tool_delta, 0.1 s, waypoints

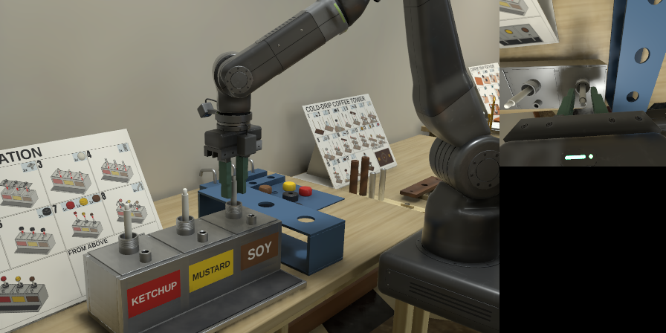R -28 329 984, 0 100 0, 68 0 73, 30. Base. Camera 503, 0 28 96, 100 -1 0

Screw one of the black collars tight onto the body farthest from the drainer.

R500501448500500500500 B500500500
